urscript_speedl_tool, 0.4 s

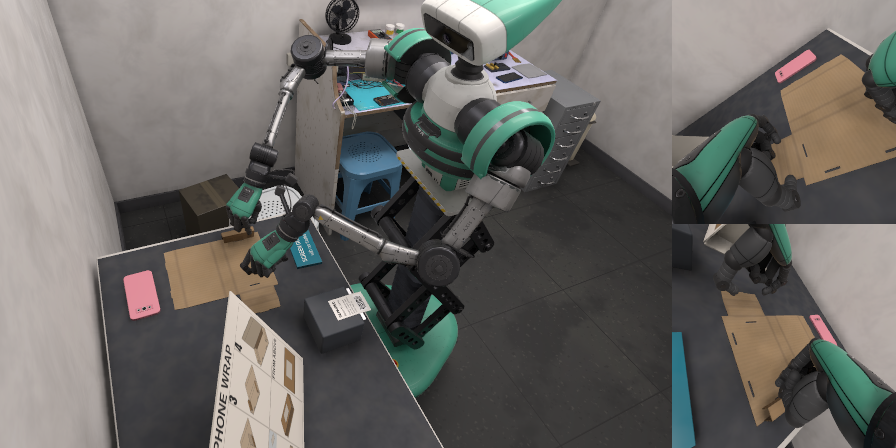R -168 937 923, 0 100 0, -47 0 -88, 0, tips 21 44 80, 17 48 125, 6 43 75, -10 41 66, -22 38 59. L -104 921 776, 1 100 9, 86 -5 51, 32, tips 16 -14 111, 16 -79 109, 6 -44 75, -10 -40 66, -22 -38 60. Base. Camera 995, 6 69 72, 100 -9 0

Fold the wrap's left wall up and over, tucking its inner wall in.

speedl(in_tool([0.000, 0.000, 0.000, 0.00, 0.00, 0.00]), a=5) # right
rq_move(255) # right
set_thumb([0.000, 0.000, 0.000]) # right
set_index([0.000, 0.000, 0.000]) # right
set_middle([0.000, 0.000, 0.000]) # right
set_ring([0.000, 0.000, 0.000]) # right
set_little([0.000, 0.000, 0.000]) # right
speedl(in_tool([-0.058, -0.012, 0.024, 0.00, 0.08, -1.26]), a=5) # left
rq_move(186) # left
set_thumb([-0.001, -0.004, -0.001]) # left
set_index([0.000, 0.009, -0.007]) # left
set_middle([0.000, 0.000, -0.005]) # left
set_ring([-0.001, -0.002, 0.001]) # left
set_little([0.002, -0.002, -0.002]) # left
set_base([0.000, 0.000, 0.000])
